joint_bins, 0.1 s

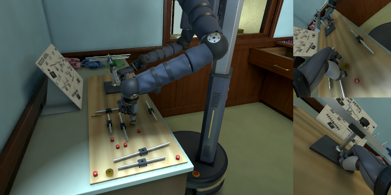R joints 16 -3 -55 67 -12 -24 28, 474 165 790, 26 24 -93, 71 60 35, 0, tips 34 68 99, 20 42 63, 5 40 64, -10 37 58, -22 37 55. L joints -46 41 34 85 98 -67 -97, 191 521 823, 0 0 -100, -64 76 0, 22, tips 15 -21 124, 15 -73 126, 6 -44 74, -10 -40 66, -21 -39 60. Torso joints 825. Base. Camera -166 1140 1298, 37 -80 -46, -91 -42 -1

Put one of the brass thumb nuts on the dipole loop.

128 128 128 128 128 128 128 0 128 128 128 128 128 128 128 128 128 128 128 128 128 128 128 131 127 125 124 127 129 125 56 128 126 128 128 130 128 128 128 128 128 128 128 128 128 128 128 128 128 128
